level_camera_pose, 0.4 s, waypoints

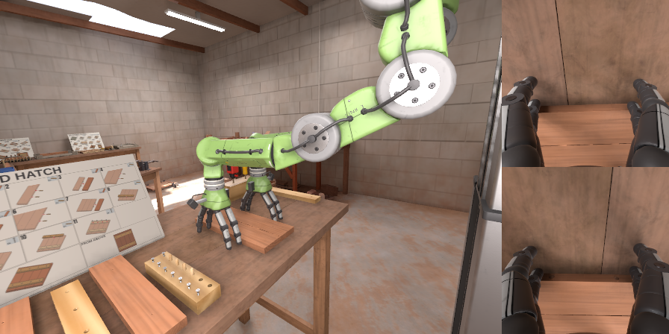R 17 351 791, 1 100 1, 78 0 -62, 126, tips 18 -74 147, 18 74 147, -18 74 147, -18 -73 147. L -121 345 639, -2 100 -1, -71 -1 70, 126, tips 18 74 147, 18 -74 147, -18 -76 146, -18 73 147. Base. Camera 364, -1 21 98, 100 6 0
R504588448501600501578500438126t500500500i500500500m500500500r500500500 L470586410498600499429499570126t500500500i500500500m500500500r500500500 B500500500

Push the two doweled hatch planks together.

R502587445500600500575500434126m500501499r500499499 L473587412500600500425500566126t500501500m500502500r500502500
